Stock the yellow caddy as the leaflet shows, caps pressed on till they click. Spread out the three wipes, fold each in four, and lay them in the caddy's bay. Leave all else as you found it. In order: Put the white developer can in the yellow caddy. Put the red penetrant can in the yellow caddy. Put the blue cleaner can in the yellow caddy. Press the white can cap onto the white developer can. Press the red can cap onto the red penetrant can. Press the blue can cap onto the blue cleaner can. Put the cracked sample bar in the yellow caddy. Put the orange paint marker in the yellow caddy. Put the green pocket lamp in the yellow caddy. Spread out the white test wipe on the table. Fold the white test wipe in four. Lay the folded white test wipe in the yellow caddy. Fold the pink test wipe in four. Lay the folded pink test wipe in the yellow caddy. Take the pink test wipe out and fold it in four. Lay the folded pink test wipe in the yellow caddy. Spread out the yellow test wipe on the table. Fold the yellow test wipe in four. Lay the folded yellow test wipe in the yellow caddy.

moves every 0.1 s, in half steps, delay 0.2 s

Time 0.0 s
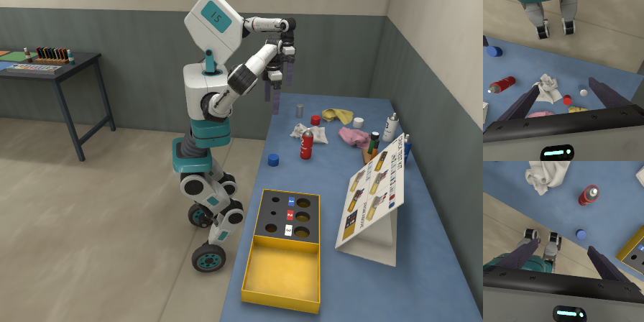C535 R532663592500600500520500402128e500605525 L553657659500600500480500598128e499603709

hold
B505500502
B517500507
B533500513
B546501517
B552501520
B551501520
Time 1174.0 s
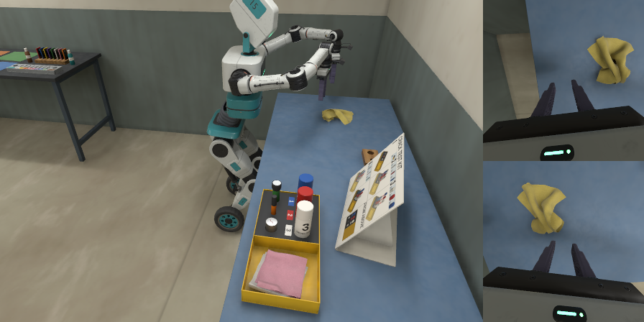C535 R608689672503600500454502411042e562639614 L635689736505600499487499401042e583632793

R515504479502536501500 L508504498499520497500
R514504476502536501500 L508506498499518497500
R513506478501536503500 L508506498499518497500
R514506480501536503500 L508506498499520495500
R514506480502536501500 L508506498499520495500
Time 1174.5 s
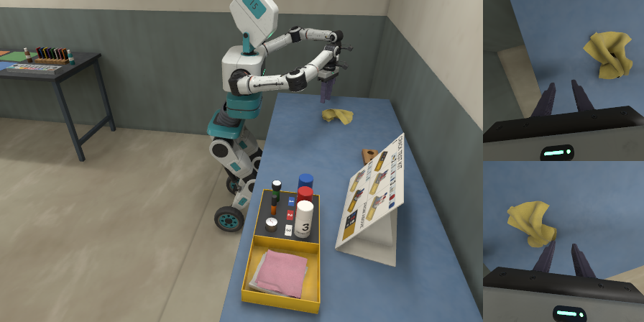C535 R612690666501600500426501433042e561640613 L637690735507600497469499405042e583633793

R513506482502536501500 L507506495499518497500
R514506487504536500500 L508506491499516497500
R516506493504532500500e496498495 L509506489498516496500
R510504494503520499500
L501500498
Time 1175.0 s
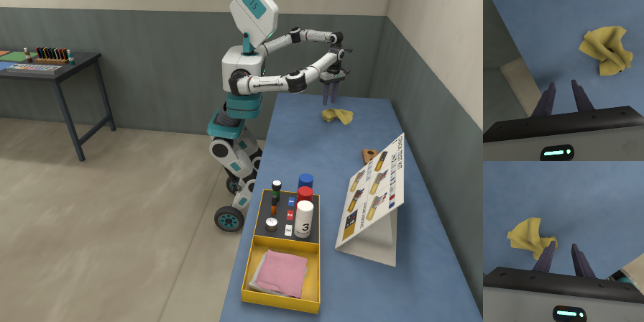C535 R616692662500600502408501461042e561640612 L639692733511599494453500412042e584635794

R500500500500500500500 L500500500500500500500
hold
R500500500500502500500 L501502498500502500500
R506502497503516499500 L502504492498508499500
R515506495504530500500 L505504487499514497500
R517508494506534501500 L508506486498516496500
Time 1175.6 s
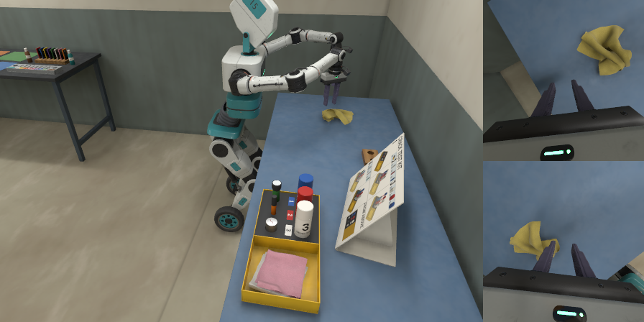C535 R617692662501600504405502469042e560640611 L640692732511599493450499414042e584636793

R517506494506534501500 L508506486498516496500
R517506494507536500500 L508506486498516496500
R517506494507536500500 L506506485498516496500
R517506494505536499500 L508508486497516498500
R517506494504536500500 L508508486497516498500
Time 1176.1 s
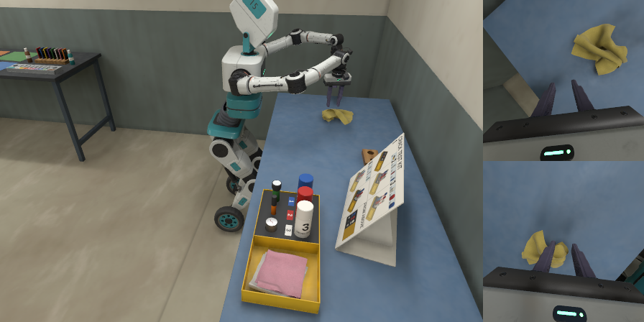C535 R621694660502600509400502499042e561642611 L642694729513599490438500421042e585637792

R517508494506536501500 L508506486498516496500
R517508494507536500500 L506506485498516496500
R518508497505536499500 L506508482498514496500
R520508502505536499500 L506508482498514496500
R519510507505534496500 L506510482497512498500
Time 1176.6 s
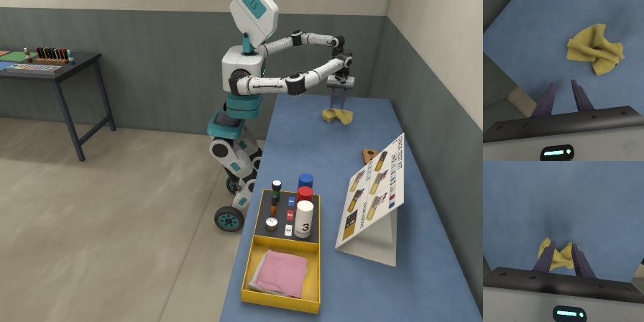C535 R626696659505599514406500533042e560643610 L644696725513598485427500432042e586639791

R519512511505534496500 L505512480497510498500
R520512514505536496500 L506512478498510499500
R523512516505536496500 L506512478498510499500
R523512516506536494500 L504514477497510498500e503502490
R521512515506536494500 L503514479498508496500
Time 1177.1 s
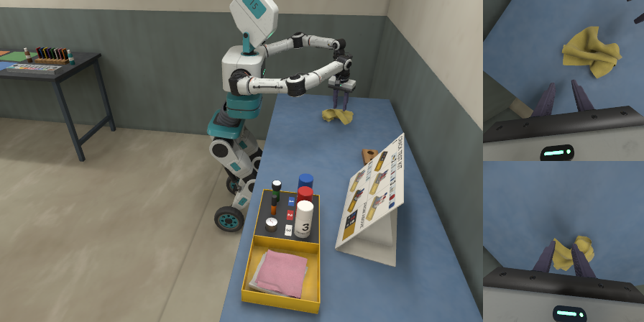C535 R632699662514598515425501566042e561645610 L645699718513597481419499441042e587642787

R518512513505532496500 L504510481498508496500
R516512512504526498500 L503510483497508498500
R512508507502518497500 L503508488
R507504504501512498500 L501504491500504500500
hold
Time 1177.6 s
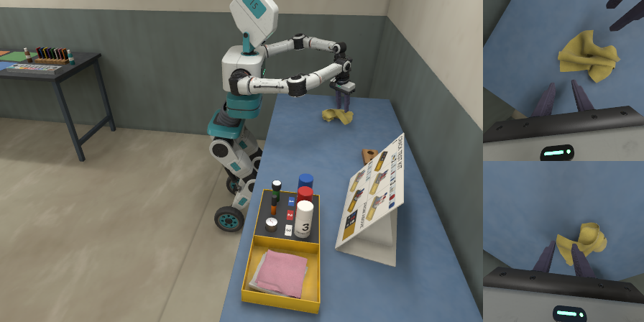C535 R637702665521597514445500584042e562646612 L646702714514597478415500447042e588643785

hold
hold
R503506502499500502500 L503502506
R509514505498502503500 L507504511502502501500
R512524507496502507500 L513506514503506502500
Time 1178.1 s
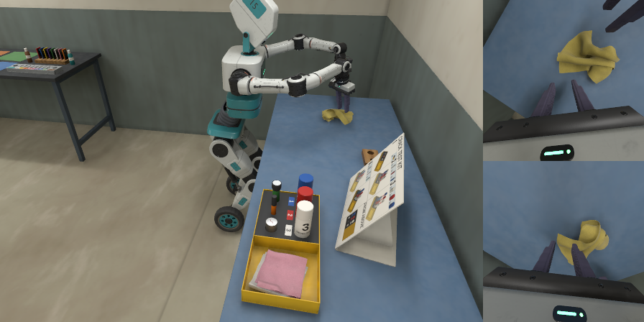C535 R637703665521597513448500585042e562646613 L646702713513597478415500448042e588643785

R518530506495502509500 L512508516503508502500
R518532506494502510500 L513508517503506502500
R517530507493502508500 L512506519503506502500
R517528507494502506500 L512506516503506502500
R513528505496502507500 L510508511503506502500
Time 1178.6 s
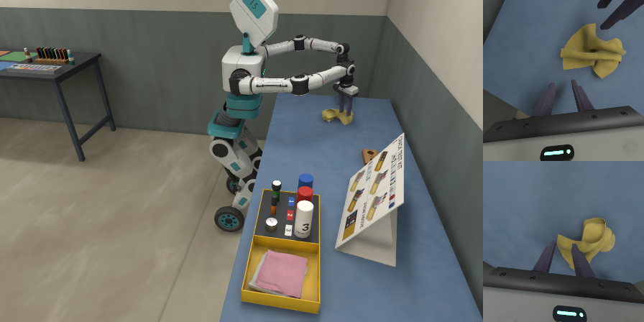C535 R642711667514599508449500586042e568649624 L650704718510598480412500453042e589644783

R507526504 L507508504503506502500
R505526503 L505508499504504500500
R504524500 L505508496504502500500
R503524499 L505508496502502501500
R502518501 L502506497502502501500
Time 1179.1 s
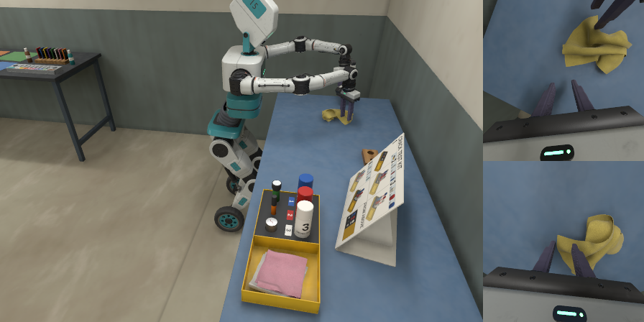C535 R644718668511599507450500587042e570653630 L652706719508598483410500457042e590645780

R502512501 L502504497
R502512501
R500516500 L500502500500502500500
R499514502 L500500500
R500510500
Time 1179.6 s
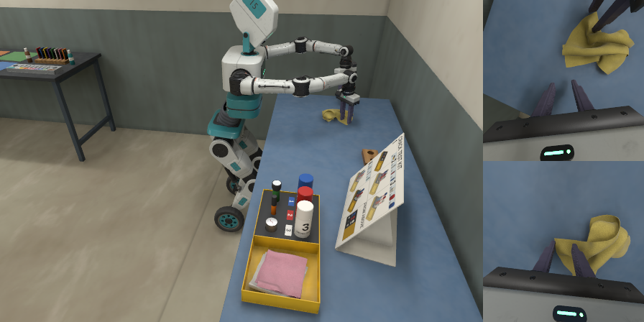C535 R644722668511599506450500587042e570655630 L652707719507598484409500458042e590646778

R500506500
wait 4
R500506500500500500490
R500506500500500500490
R500506500500500500490
hold
R500506500499500502495
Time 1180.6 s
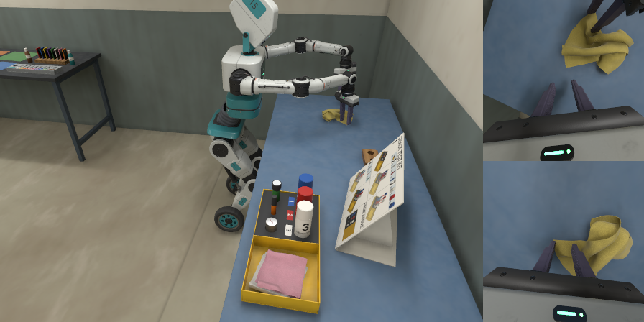C535 R644723669511599506450500587034e570655630 L652707719507598484409500459042e590646778

hold
hold
hold
R500506500500500500490
R500506500500500500490
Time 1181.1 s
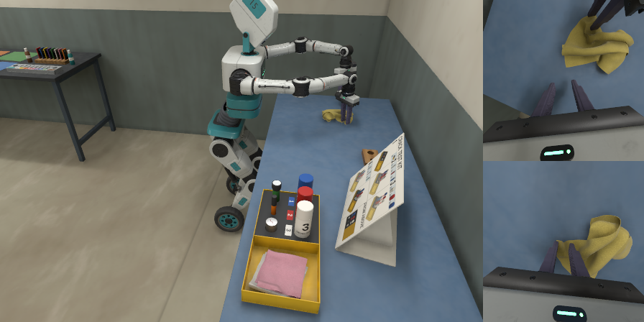C535 R644723669510599506450500587027e570655631 L652707719507598484409500459042e590646778

R501506498500500500496
hold
hold
hold
hold
hold
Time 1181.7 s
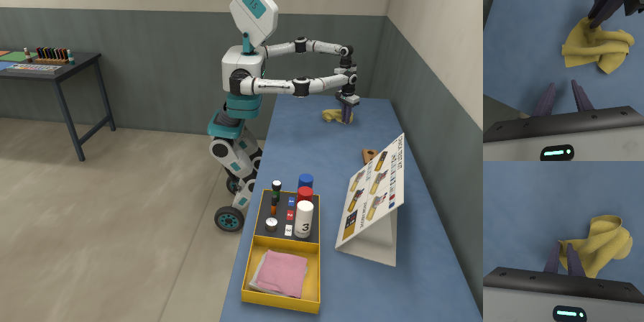C535 R644723669511599506450500587014e570655631 L652707719507598484409500459042e590646778

R498506499500500500493
R498506499500500500493
R500506500500500500495
hold
hold
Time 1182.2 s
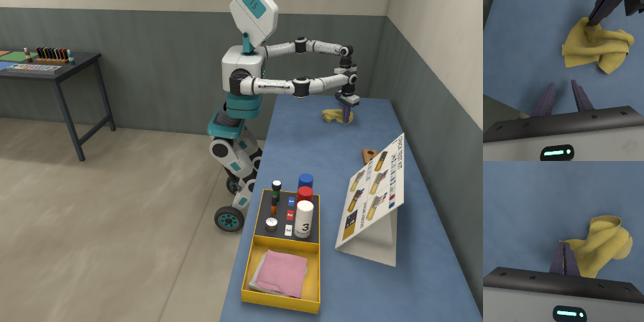C535 R644723669511599506450500587002e570655630 L652707719507598484409500459042e590646778

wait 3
R499502497 L501502498
R499496495500498500500 L501504494
R497488489501496498500 L500508488502500501500
R496482484502494497500 L499510486503500502500
R494482475502492497500 L498512480
R492484470504490498500 L500512477503500499500
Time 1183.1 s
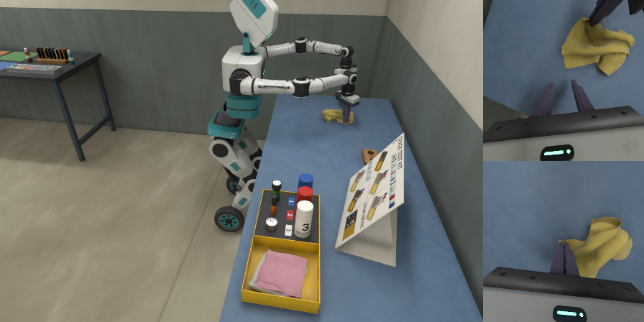C535 R644721667512599507449500586002e569654627 L652708717506599485409500459042e591646775

R491488467504488498500 L499512474503500499500
R491490464504486498500 L500512472502500501500
R492492463502486497500 L500514472502500501500
R492492463502488497500 L497514473502500501500
R491492464504488498500 L498512476503500499500
